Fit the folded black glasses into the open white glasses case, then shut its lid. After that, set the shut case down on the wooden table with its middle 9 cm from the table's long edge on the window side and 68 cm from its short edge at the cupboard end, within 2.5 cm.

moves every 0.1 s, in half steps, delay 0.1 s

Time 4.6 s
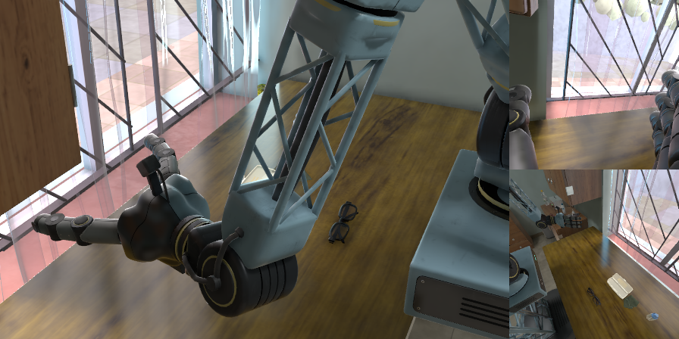C528 R453613437431507572571486569152t500408676i530590678m500590678r470590678e544500389

hold
Ri500503499r500503499
Ri500513494r500513494
Ri500520490r500520490
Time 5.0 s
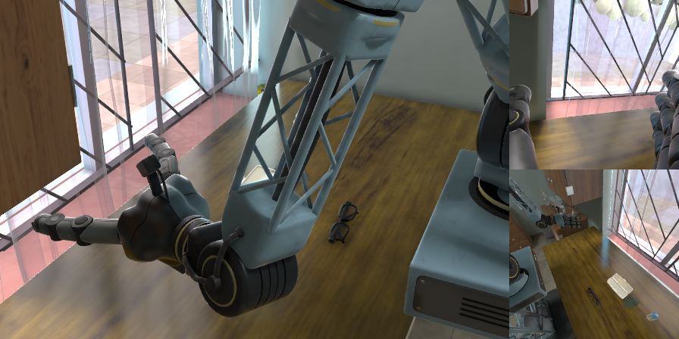C528 R453613437431507572571486569152t500408676i530595677m500590678r470595677e544500389

Ri500527483r500527483
Ri500521485r500521485
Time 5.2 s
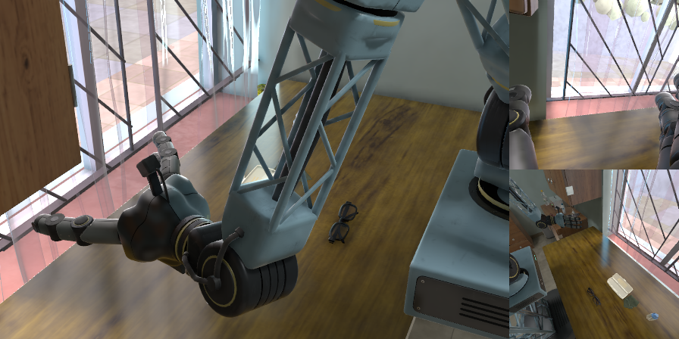C528 R453613437431507572571486569152t500407676i530611668m500590678r470611668e544500389

Ri500513489r500513489
Ri500507494r500507494
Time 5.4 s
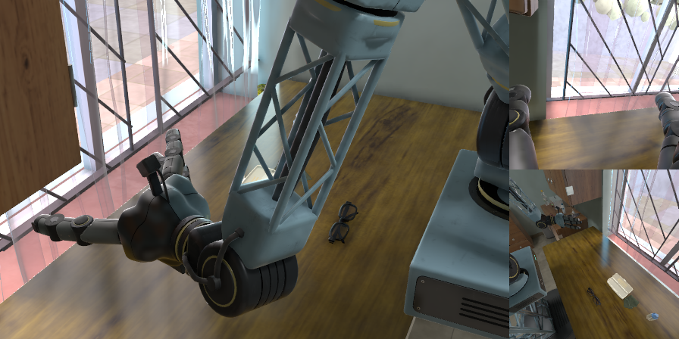C528 R453613437431507572571486569152t500407676i530621660m500590678r470621660e544500389

hold
hold
